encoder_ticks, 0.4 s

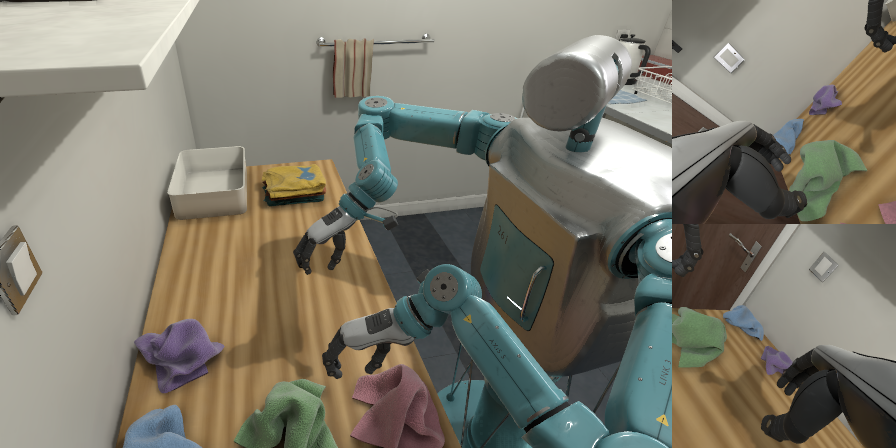R joints 99 44 -98 123 39 -70 81, 520 -124 183, 17 3 -99, 97 17 17, 40, tips 15 19 124, 21 74 125, 4 74 126. L joints 71 44 -66 127 32 -86 66, 512 145 183, 17 -2 -98, -98 11 -17, 40, tips 15 -19 124, 21 -74 125, 4 -74 125. Torso joints 277. Base. Camera 637 569 772, -18 -81 -56, -98 21 0
3177,2550,928,3452,2496,1248,2970,40,15,19,124,21,74,125,4,74,126,2853,2550,1294,3487,2415,1072,2800,40,15,-19,124,21,-74,125,4,-74,125,277,0,0,2048

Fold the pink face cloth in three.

3176,2551,928,3451,2496,1249,2969,40,15,19,124,21,75,125,4,75,126,2853,2548,1293,3486,2414,1071,2799,40,15,-19,124,21,-74,126,4,-74,125,277,1,29,2048
